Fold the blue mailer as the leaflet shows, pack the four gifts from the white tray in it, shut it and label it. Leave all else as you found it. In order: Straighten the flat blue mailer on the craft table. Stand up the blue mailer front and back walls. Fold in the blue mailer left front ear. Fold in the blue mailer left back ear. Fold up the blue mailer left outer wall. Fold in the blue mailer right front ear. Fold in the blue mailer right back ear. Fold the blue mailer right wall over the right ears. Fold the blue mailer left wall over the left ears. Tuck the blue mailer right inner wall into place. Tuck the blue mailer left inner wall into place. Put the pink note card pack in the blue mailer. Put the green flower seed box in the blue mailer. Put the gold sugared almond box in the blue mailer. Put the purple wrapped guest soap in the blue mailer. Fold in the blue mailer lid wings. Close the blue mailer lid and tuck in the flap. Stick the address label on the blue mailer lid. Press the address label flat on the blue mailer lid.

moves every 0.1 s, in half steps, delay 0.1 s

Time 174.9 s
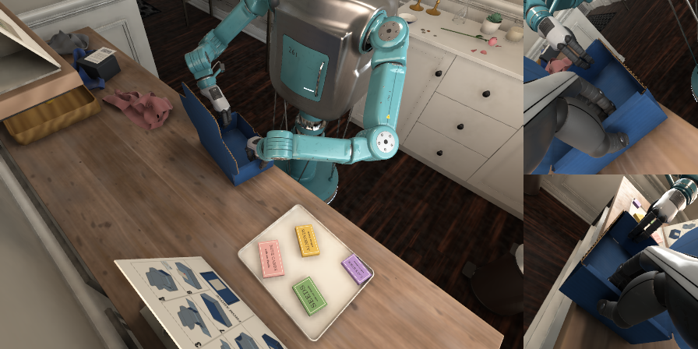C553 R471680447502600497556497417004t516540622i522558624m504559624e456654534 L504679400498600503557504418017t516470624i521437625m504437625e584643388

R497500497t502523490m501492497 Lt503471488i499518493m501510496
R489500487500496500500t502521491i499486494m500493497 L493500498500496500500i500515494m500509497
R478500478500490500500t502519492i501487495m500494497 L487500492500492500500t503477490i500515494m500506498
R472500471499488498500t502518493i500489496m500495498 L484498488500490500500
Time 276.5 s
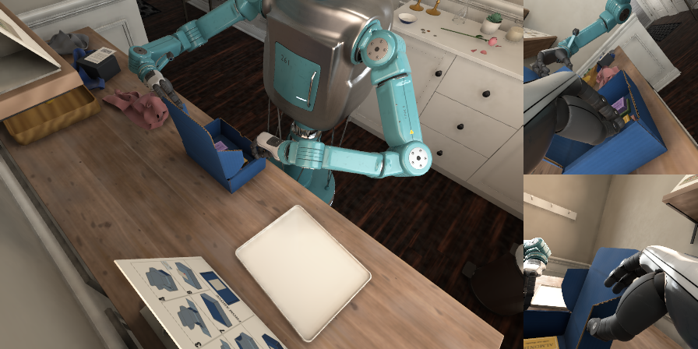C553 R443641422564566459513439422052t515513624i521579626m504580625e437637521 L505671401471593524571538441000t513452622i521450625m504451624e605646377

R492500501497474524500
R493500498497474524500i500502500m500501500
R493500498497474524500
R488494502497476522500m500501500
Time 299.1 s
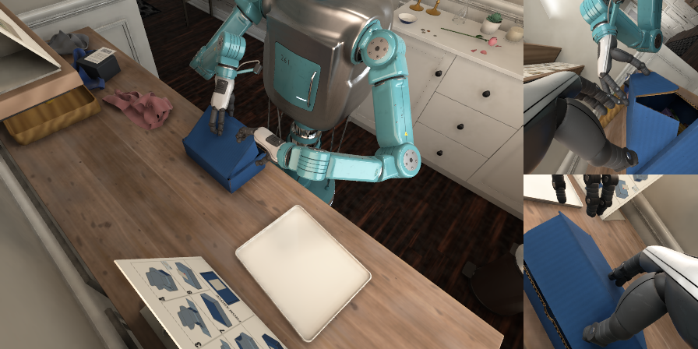C553 R477657424500600501464501407076t515505625i521596627m504595625e454651496 L497653388453585525561551439068t515495625i521412626m504412626e596645374

Rt499501500i501500499m500499500 L478496484485492465500t500503500i500497500m500497500
Rt499499500i501501499 L479496486485492467500
Rt499498500i501502499m500501500 L478496484485492467500t500503500i500497500m500497500
Ri500503499 L479496486483492468500m500498500
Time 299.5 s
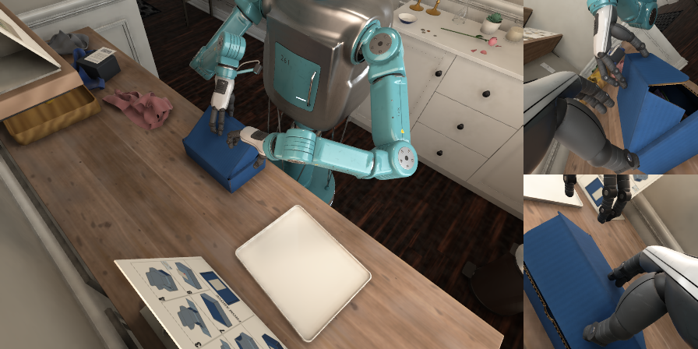C553 R477657424500600501464501407075t515505625i521595627m504593625e454651496 L493652384475596513574528439074t515498625i521408626m504408626e586637369

Rt500498500 L477496486483492468500t500502500i500498500m500498500
Rm500501500 L471500488485494471500t500501500
Rt500498500 L453508498485500480500
Rt500495499i500501497m500502500 L426520513484508497500
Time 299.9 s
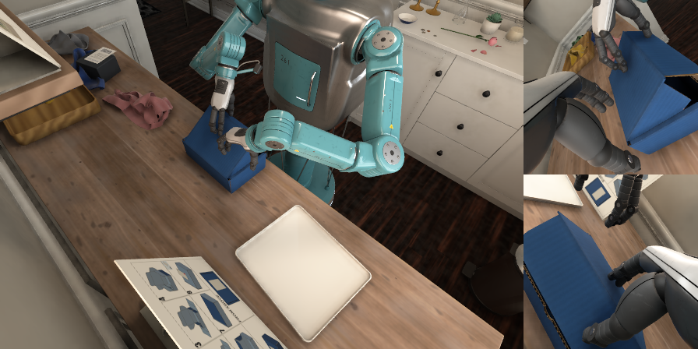C553 R477657424500600501464501407077t515503625i521596627m504595625e454651496 L488652381496600501581503441079t515500625i521406626m504406626e572630367

Ri501502497m500501500 L407530523484514509500
Rt500496500i501502496 L400534528485518513500
R500502500494498502500t500502500i500502499m500499500 L405538532487516512500
R501508502483494505500t501509501i500496502m500497500 L420550538490512509500
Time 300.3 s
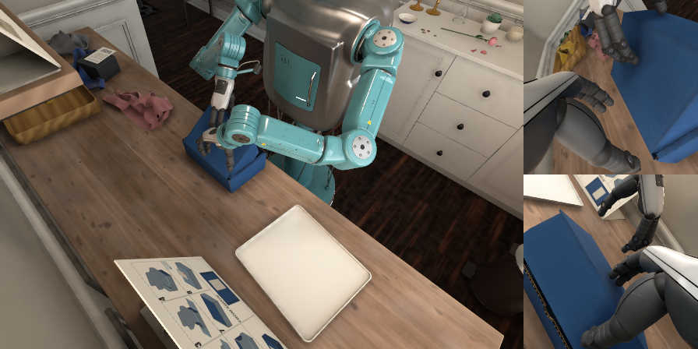C553 R477657424500600501464501407084t515498624i521598624m504596625e453651496 L469659386492599491574500433079t515501625i521406626m504406626e555631374

R501514504475490508500 L442566544494508506500
R499518503471488509500t500508500i500494502m500497500 L468582544
R496518501471484509500t500505500i500494501 L488576535
R495516497473482508500m500498500 L498542520
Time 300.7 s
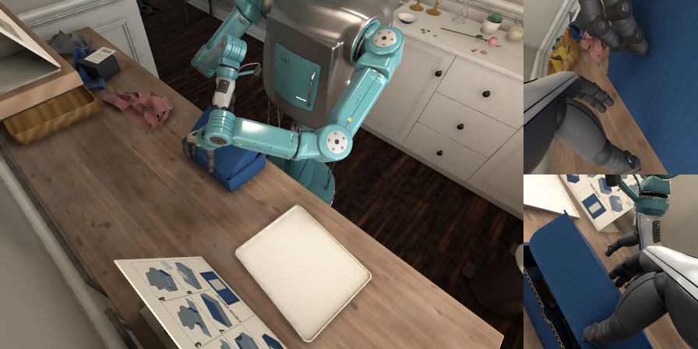C553 R476660423495598483471482406074t515505625i521595626m504592625e453656509 L459673394489599488571499429079t515500625i521406626m504406626e549637381

R496516499477484505500t500504500i500495500m500498500
R501522504482490504500t499505500m500498500 L501506504500502500500i501499499
R504522507t499505500m500498500 Li502498499
R509520508504502499500t499505500i501497500m500497500
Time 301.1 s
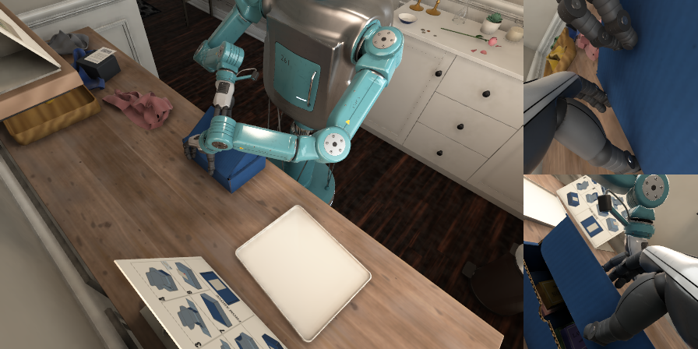C553 R476663423493595468480468407069t515507625i521592626m504590625e454658520 L459676395488599488571500429078t515501625i520408626m504406626e549638381

R509516508514506498500i501496500
R508512506520510496500i501495500m500498500 Li503497500
R508506504520510496500t499505500m500497500
hold
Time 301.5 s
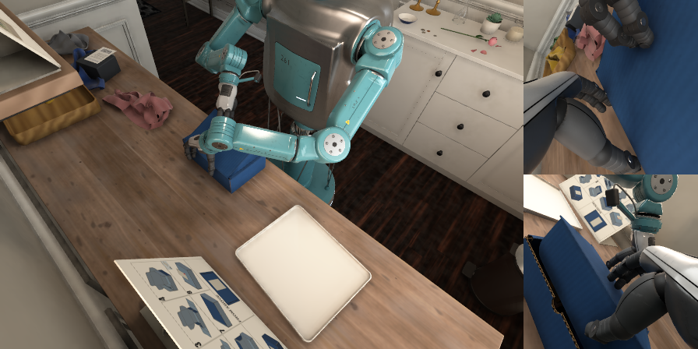C553 R478665425494597477475477406065t515509625i522590625m504589625e455659514 L459676395488599488571500429080t515501625i521405625m504406626e549638381

Rt500506500i499496501 L500500500
Li501500500
Rt500504500i499497500 Li501501500
R500504500502500499500t500502500 Li500501500
R506506505510508497500t500500499i500498500m500499500
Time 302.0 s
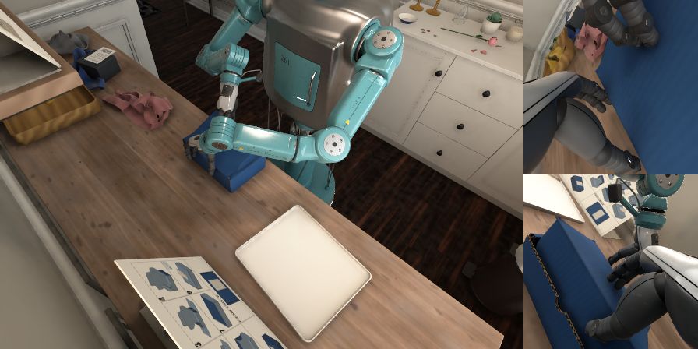C553 R478665425494598480474479406064t515511625i521590626m504588625e455659513 L459676395488599488570500429080t515501625i522405625m504406626e549638381

R514508510519518494500t500497500i500499500m500499500
R518510511524518490500t500489500i500504500m500505500 Li500501500
R515512508526514490500i500505500m500506500
R509518503528508489500i500505500m500506500
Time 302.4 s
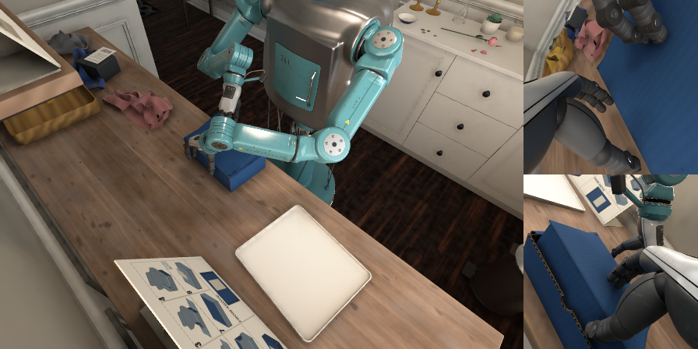C553 R481667428498600493463493407073t515504625i521592626m504592625e458659505 L459676395488599488570500429079t515501625i522406625m504406626e549638381

R504522499528504489500i500502500 Li499500500
R501516497520500491500i500499500
Ri500499500m501501501
Rm501500501
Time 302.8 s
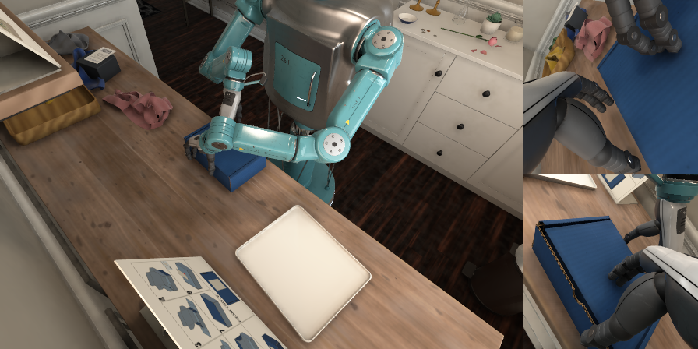C553 R482670428504599509461510409080t515500625i521594626m503596625e460659500 L459676395488599488570500429079t515501625i521406625m504406626e549638381

hold
hold
R489472506498500501500m501500500 L494456495
R473446515494500502500t500506500i500496500m501498500e463468501 L496414489
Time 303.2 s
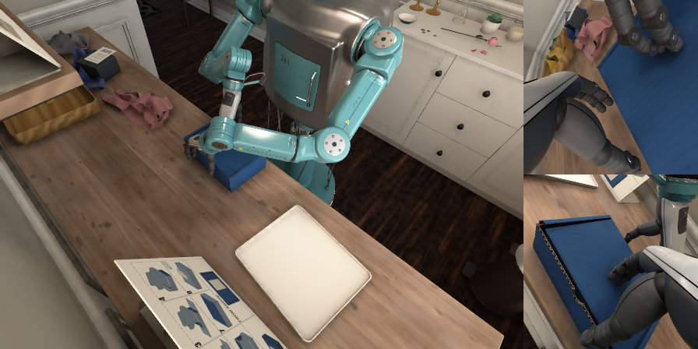C553 R481668429504600509461510409080t515500625i521594626m504596625e459658499 L458673395488599488570500429079t515501625i521406625m504406626e549637381

R445448526487500506500t500517501i500489501m500494500e432452543 L530414482
R422470538482500508500t500520500i500487501m500492500e434462588 L571444478500502500500
R411482543478498509500t500499499i500499499m500497500e450478614 L596462472
R410486546478498509500t500497499i500502499m500498500e468482624 L601466474e589496457
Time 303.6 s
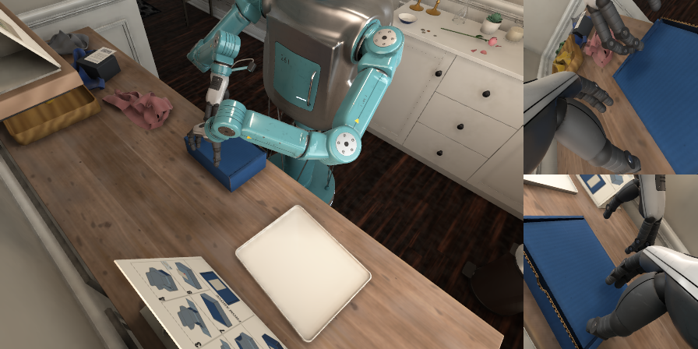C553 R467660435498600497461496408056t515515625i521583626m504589625e447650514 L470659390487598488570500428079t515501625i521406625m504406626e558633373

R408486546478500509500t500493499i500502499m500496500 L596476492505488496500
R410486546478500509500t500501500i500497500m500497500 L590488513512474492500
R416490539474500510500i500496500m500495500 L588496525515466489500
R420496532472500511500t500504500m500499500 L586496527515466489500
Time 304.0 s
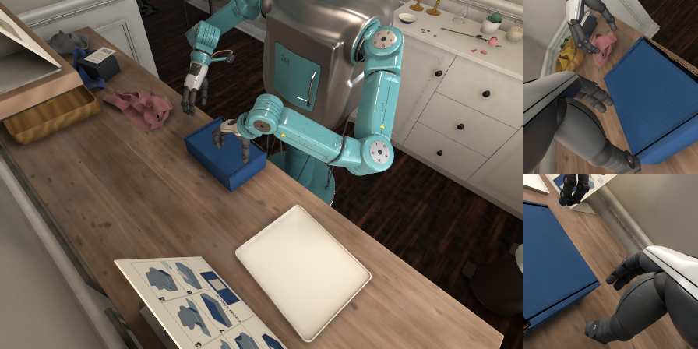C553 R448657444492598480462478410059t516511624i521584625m504586625e445645541 L489655392492599492580501440079t515501625i521406625m504406626e576634368

R426500526469500514500t500514499i500492500m500496500 L588496526513466489500
R429502522467498515500t500504500i500496500m500496500 L582496526513468489500
R431502522467498515500t500502500i500496500m500495500 L552498517510478493500
R429502521466500513500t499500500i500496500m500495500 L519500507
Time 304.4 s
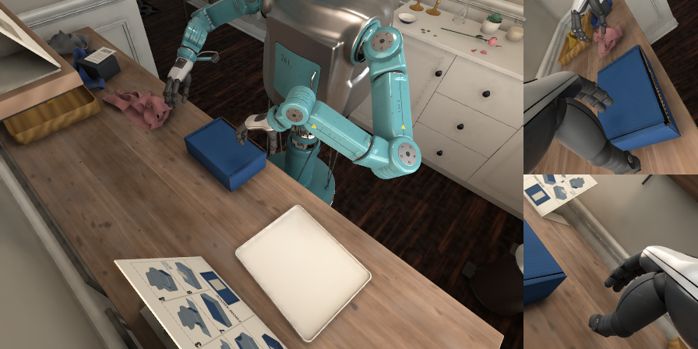C553 R432657448483589458466455417047t515518624i521578625m504581625e449638560 L505654397499600499591501458079t515501625i521406625m504406626e590634367

R431504520466500513500t500502500m500495500
R437504518469498514500m500495500
R460502513480500510500t500505499i500496499m500498499
Rt500501500i500499500m500498500
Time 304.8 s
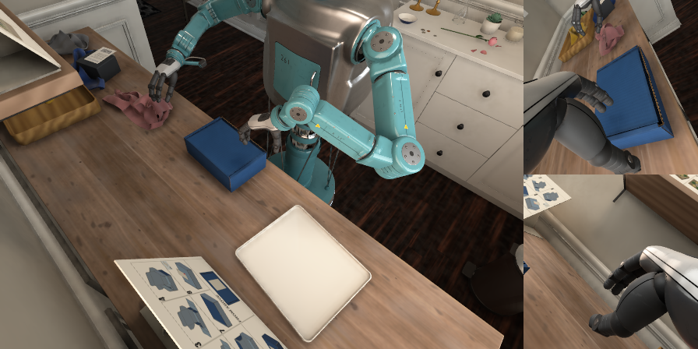C553 R419657451476577441472436428040t515520624i521574625m504576625e454636567 L506654397500600500591500459079t515501625i521406625m504406626e590634367

R499500498498500501500t500504500i500497500m500498500
Rt500498500i500502500m500499500
R500500500t500498500
Ri500502500
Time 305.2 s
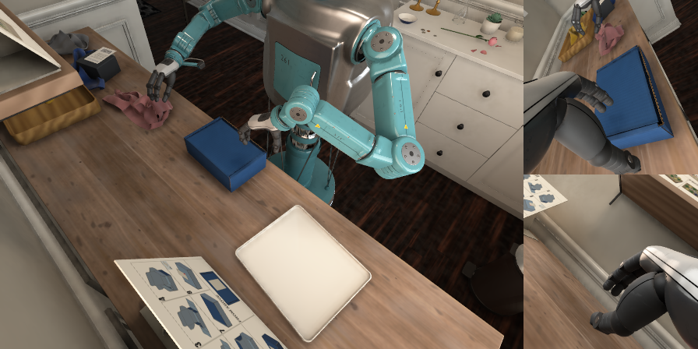C553 R419657451476577440472436429039t515520624i521574625m505574625e454637567 L506654397500600500591500459079t515501625i521406625m504406626e590634367

B500498500
B498493500
B496486501
B494479501
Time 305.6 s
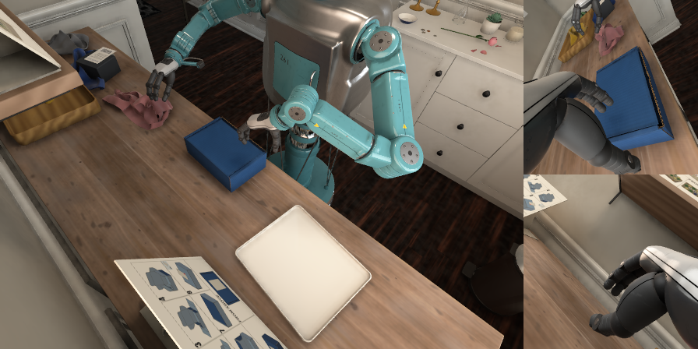C553 R418657453476577441472436429040t515519624i521574625m505574625e453637570 L504654399500600500591501459079t515501625i521406625m504406626e589634370

B492472501
B491465501
B489459502
B487453502
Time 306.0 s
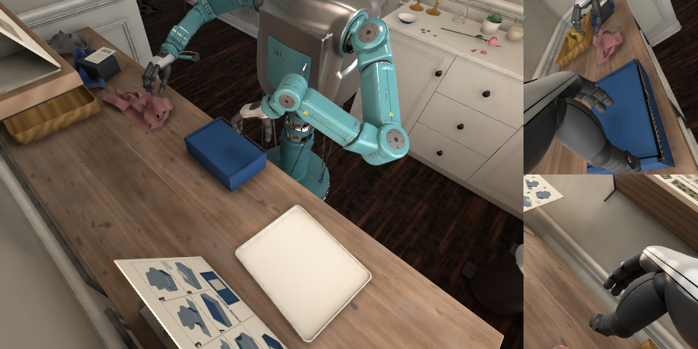C553 R411657466476577440472436429040t515519624i521574625m505574625e445637583 L497654413500600500591501459079t515501625i521406625m504406626e582634383

B486448502
B485444502
B483440502
B482437502
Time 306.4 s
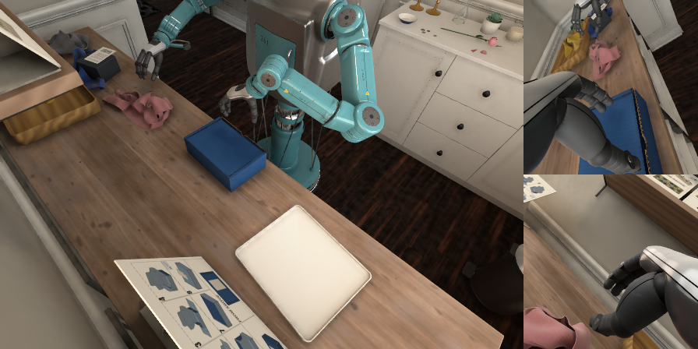C553 R399657487476577440473436428040t515519624i521574625m505574625e433637604 L486654434500600500592500460079t515501625i521406625m504406626e571634406

B482434502
B482432502
B482431503
B481431503
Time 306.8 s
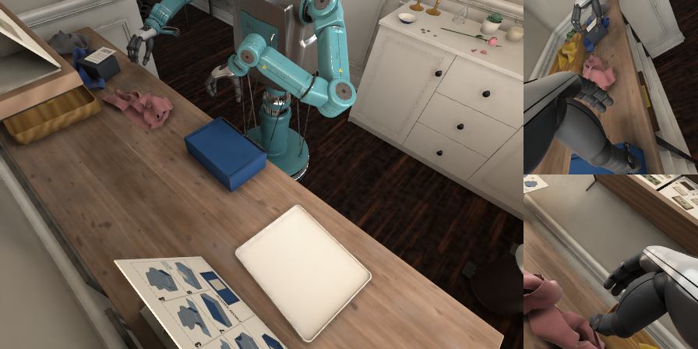C553 R384657513477577440473436428040t515519624i521574625m505574625e417637630 L471654461500600500592500460079t515501625i521406625m504406626e557634432

B481432502
B482433502
B482435503
B483438503
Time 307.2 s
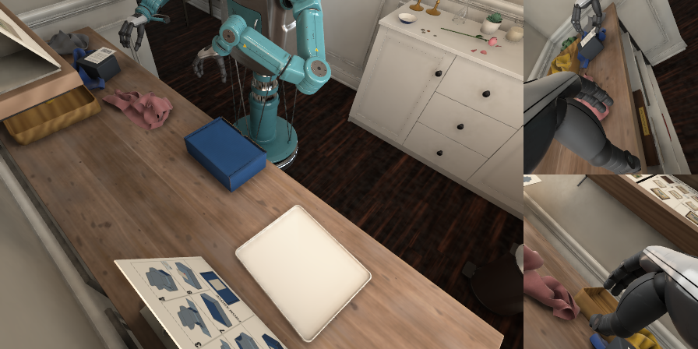C553 R369657539477577440474436428040t515519624i521574625m505574625e401637656 L457654487500600500592500461079t515501625i521406625m504406626e543634459

B484442502
B485446502
B486451502
B488456501
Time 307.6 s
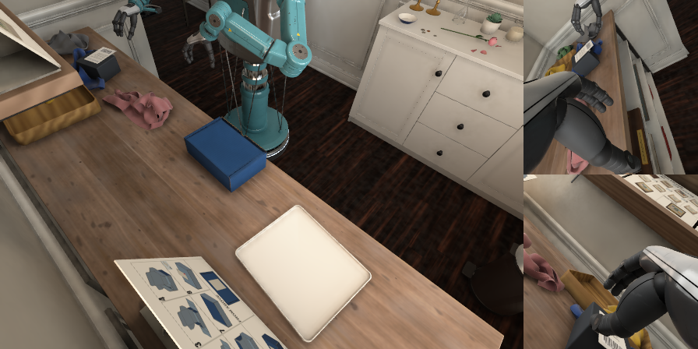C553 R357657560478577440474436428040t515519624i521574625m505574625e389637677 L445654509500600500592500462079t515501625i521406625m504406626e531634481

B490462501
B492468501
B493475501
B495482501
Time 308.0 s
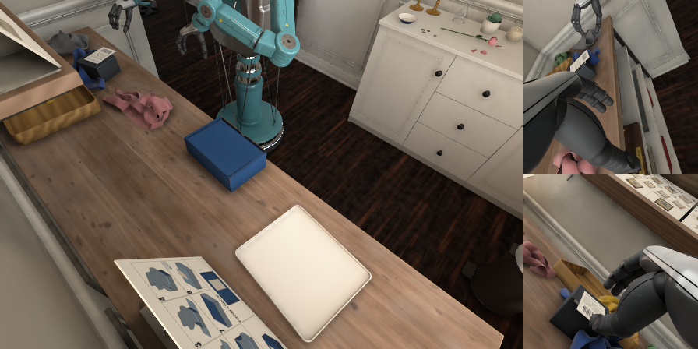C553 R349657572478577440474436428040t515519624i521574625m505574625e381637689 L438654521500600500593500462079t515501625i521406625m504406626e524634494

B497489501
hold
hold
hold
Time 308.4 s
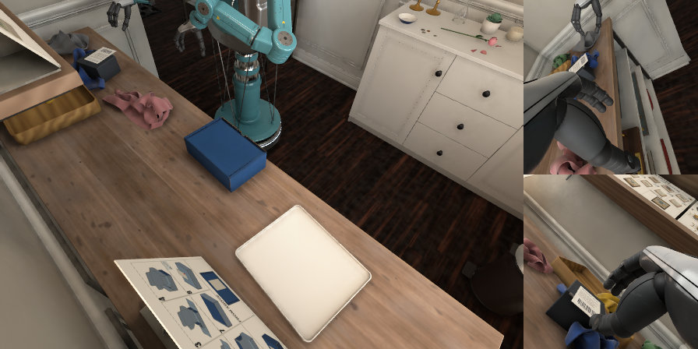C553 R348657574478577440474436428040t515519624i521574625m505574625e379637692 L437654523500600500593500462079t515501625i521406625m504406626e522634497

hold
hold
R495520485489502504500t500502500i500498500m500498500
R492538467478506509500t500504500m500499500
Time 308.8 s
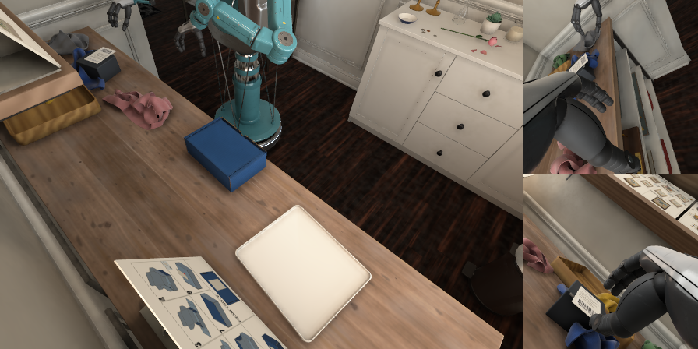C553 R348658573477575438475433430039t515520624i521574625m505574625e381640691 L437654523500600500593500462079t515501625i521406625m504406626e522633497

R489550459474508510500t500502500m500499500
R489548459474508510500t500504500i500496500m500496500
R489548459474508510500
R489546459476508510500t500503500i500496500m500496500
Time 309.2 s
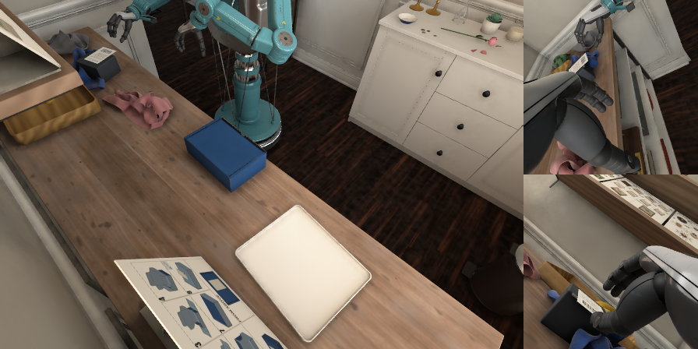C553 R345668564468559426477420445031t515524624i521570625m505570625e393659679 L437654524500600500593500462079t515501625i521406625m504406626e522633497

R487532460483504505500t500502500i500499500m499500500
R484514463t501509498i500494499m500497499
R478504465t500499500i501500500m499500500
R481502466t500507499i500495499m500497500
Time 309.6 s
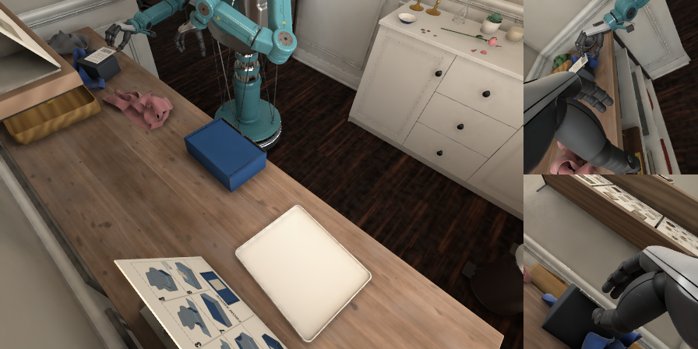C553 R342672556465553422478415452023t516529623i521566625m504568624e394665669 L437654524500600500593500462079t515501625i521406625m504406626e522633497

R487500479t499497501i500501501m500499501
R496500493t500503500i500498500m500499500
Rt500496501i500502501
Rt500500501i500498500m500497500
Rt500503500i500496500m500496500
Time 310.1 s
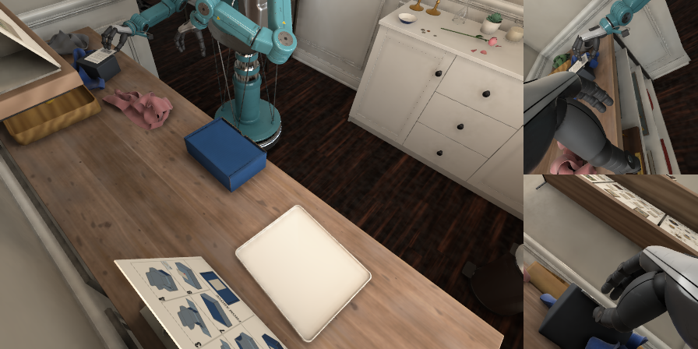C553 R340672553465553423478415452023t515528624i521566625m504567625e393665666 L437654524500600500593500462079t515501625i521406625m504406626e522634497

Ri500495500m500496500
Rt500505500i500495500m500495500
Ri500495500m500496500
Rt500503500i500495500m500496500
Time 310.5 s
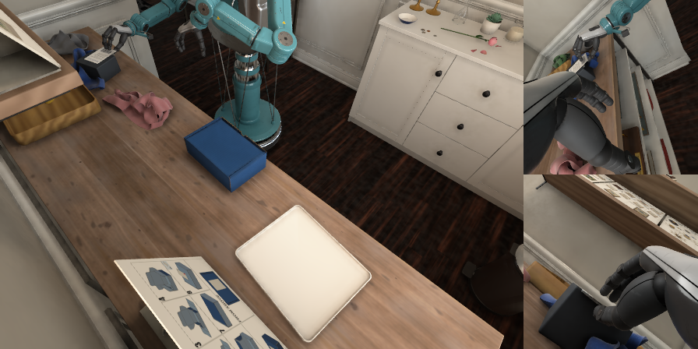C553 R340672553465553423478415452013t516533624i521560625m504561625e393665666 L437654524500600500593500462079t515501625i521406625m504406626e522634497

Rt500504500i500495500m500495500
Rt500504500i500495500
Rt499504500i500495500m500495500
Rt499504500i500495500m500495500
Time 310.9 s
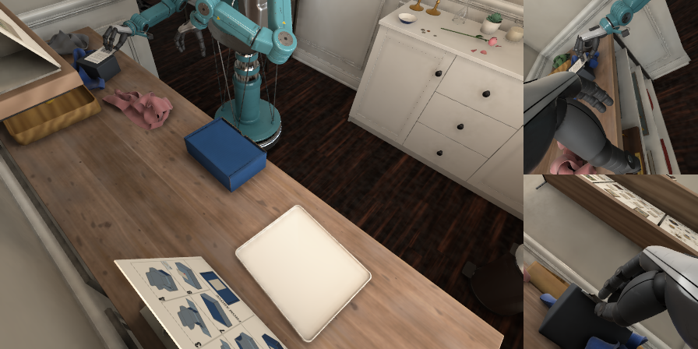C553 R340672553465553423478415452003t516537624i521554626m504556625e393665666 L437654523500600500593500462079t515501625i521406625m504406626e522634497

Rt500504500i500499500m500495500
Rt501505498i499496498m500500499
Rt502513495i499490496m501498498
Rt502522490i499487493m501495496
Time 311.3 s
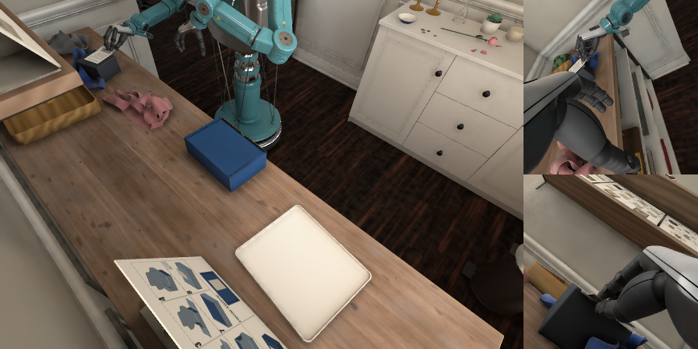C553 R340672553465553422478415452000t515538625i521551626m504553625e393665666 L437654523500600500593500462079t515501625i521406625m504406626e522634497

Rt503523490i499486493
Rt502521491
R506500505 L484498490501500504500t500496500i500506500m500505500
R512492511 L459496471502500508500
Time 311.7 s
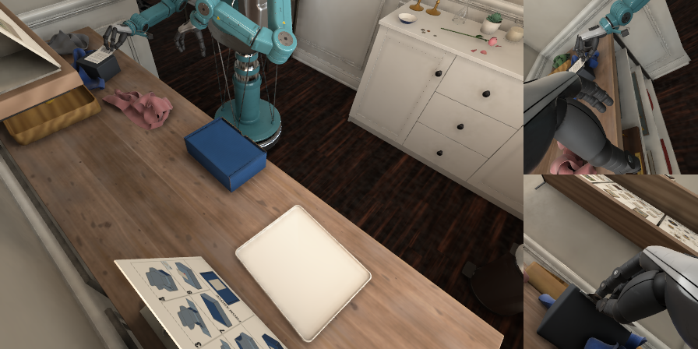C553 R340672553465553422478415452000t517540624i527550625m505552623e393665666 L436654523499600500593501462079t515500625i521406625m504406626e522634497

R519486519 L439494459506502511500t500491500i500510500m500509500
R519484521 L432494457506502513500t500489500i500511500m500512500
R527474525t503515493i493490495m500494497 L431494455504502513500t500489500i500512500m500512500
R543454537t504513495i494493497 L432494452504502513500t500490500i500512500m500512500
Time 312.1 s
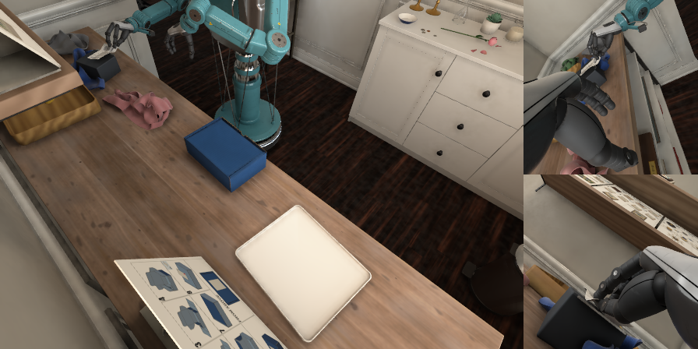C553 R343669557465553423478415452000t514542623i525546624m505554625e396665672 L423653515492600504592509461056t515490625i521419625m504418626e513635497

R555438548t505510497i496494497 L433492454505500515500t500490500i500512500m500513500
R560434550t506510496 L434494456505500515500t500490500i500512500m500513500
R546448540t507513495i498491496m500493497 L447496464504500511500t500490500i500507500m500506500
R523476520t508515493i498490495m500492496e502488527 L474498483t500489500i500505500m500506500
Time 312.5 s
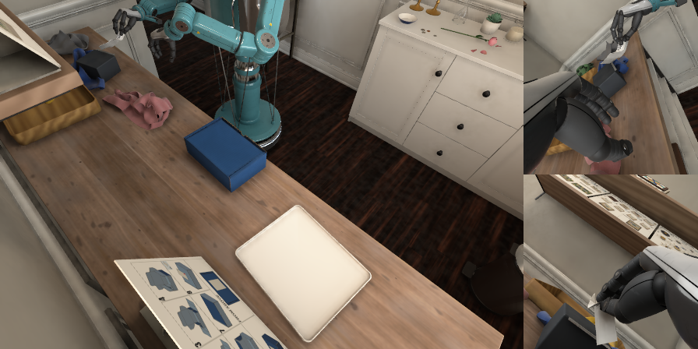C553 R355656566465553423478415452000t512544622i522548624m504553624e402663682 L409652506482598509590520461029t515478625i521433625m504434626e503635498

Rt508513495i498491496m501493497e483484514 Lt500497499i500503499m500503499
R499500498t508509497i499493497m501495498e480484509 L500500500498500501500t501488496i500511497m500507497
Re480484509 Lt500499500i501500500m500501500
Rt509510496m500495497e478482509 Lt500491498i500504499m500503499
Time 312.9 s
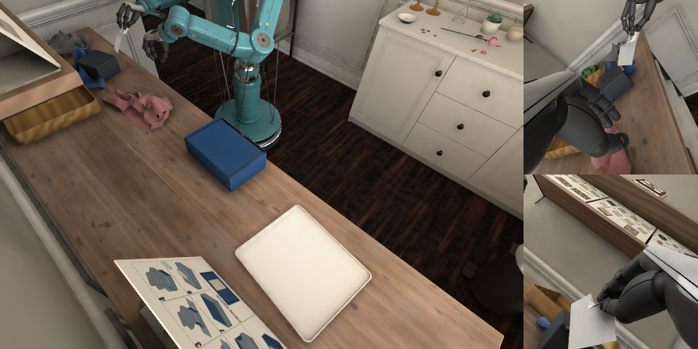C553 R356654568465553423478415452000t512543622i521548624m504553624e399660685 L407652505481598509590521461012t516467623i521441624m504440624e502635499

Re478480509 Lt501485496i499507498m500504499
Re476478510 Lt500502501i500498501m500499501
Re473476508 Lm500497501
Re470472510 Lt499510503
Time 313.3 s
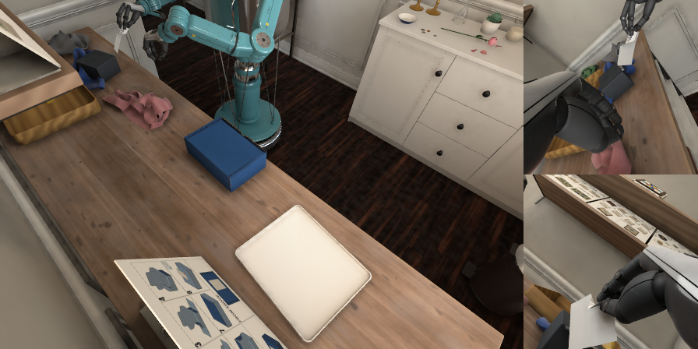C553 R356655568465553423478415452000t512543622i521548624m504552624e394655687 L407652505481598508590521461005t516462622i521442624m504441625e503635499

Re463464510
R502500499e458460507 L497500499t500499500i500501500m500501500
R519488488498504501500t510510496e462472493 L476498484501500504500t500495500i500504500m500504500
R541478470499510503500e474498472 L452496467503500510500i500505500
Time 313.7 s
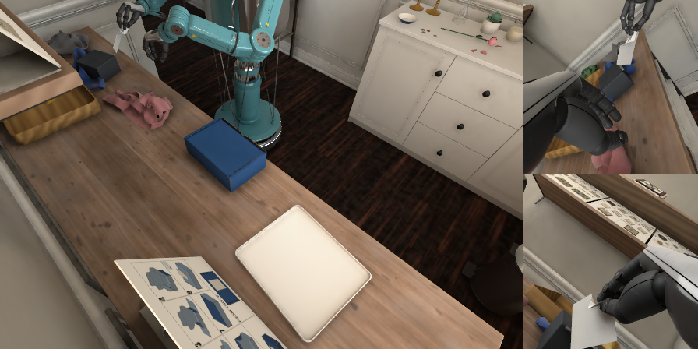C553 R357654567465553423478415452000t512543622i521548624m504552624e386648688 L407652504481598508590521461013t515468624i521439625m504439625e501635499

R553478448497516503500t511511495i499493496m501494497e491534440 L457496472503500510500t500496500i500505500m500504500
R557484427497518503500t511513495i499491496 L481498487t500496500i500505500m500504500
R557486415495518504500t511515494i499490495 Lt500496500i500505500m500504500
R556488413495518504500m500493496 L502500499500500500500t500496500i500505500m500505500
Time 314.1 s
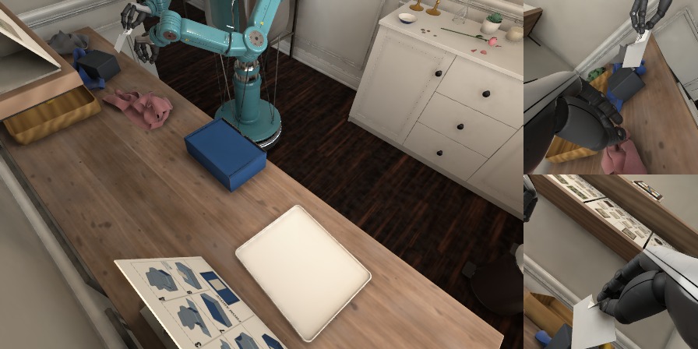C553 R367650555455550426475413457000t513543622i521548624m505552624e387660670 L400651500476597510588526461002t516462624i521445626m504444625e496634500

R556488413495520504500i498489494e555562375 Lt500496500i500504500m500505500
R556488413495520504500e559548374 Lt500498499i500503499m500501500
R556488411495520504500t511516493i498488494e564534377 Lt501488495i499509496m500503498
R554488413494518502500e555516382 Lt502477490i498516493m501507496
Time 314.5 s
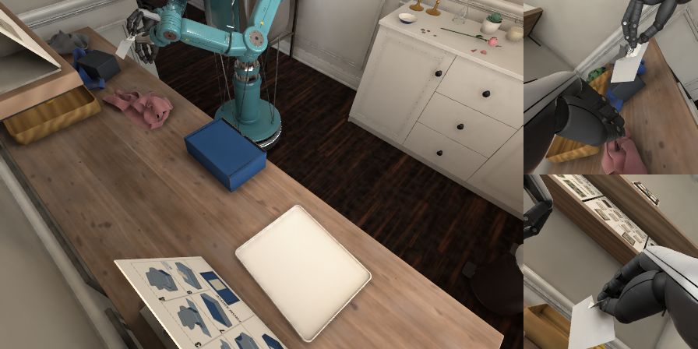C553 R378648537443546432471411464000t513544622i520549624m504551623e400671644 L400651500476597510588526461000t515459624i521449626m504448625e496634500

R538490442496512501500i501489495e533502420 Lt504469485i497521490m501510495
R516496476
Li497521489
Ri497486494
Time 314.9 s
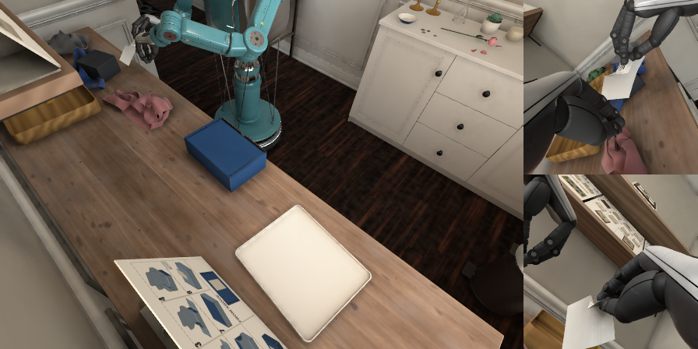C553 R384646527438544435470410468000t515544622i523549624m504549622e404671634 L400651500476597510588526461000t514453623i522450625m505451624e496634500

hold
Ri496485492m500497498 Lt505474486
Ri498486493m500497499
R503500501507492508500
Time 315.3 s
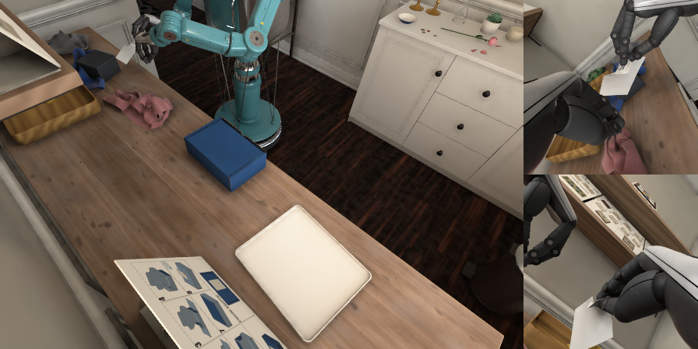C553 R384646527438544435470410468000t515544622i522550625m504549622e404671634 L400651500476597510588526461000t514454623i522450625m505451624e496634500

R504502501516484518500
R504504501522480522500t512516492i502487494m501499499
R506504500522478522500
R506504500522478524500
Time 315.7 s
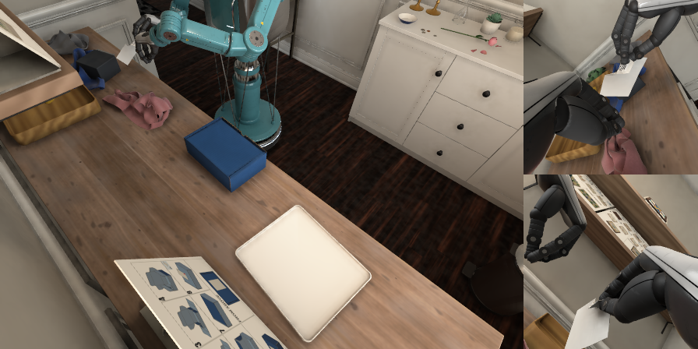C553 R385647527440544433485412455000t514544622i519551625m504548622e396668638 L400651500476597510588526461000t514453623i522450625m505451624e496634500

R504504501524478524500t511515493i500486493
R504504501524478522500
R504502501522476522500t509515494i497484492e439458513
R506502500522476522500t507514494i494483492m500498499
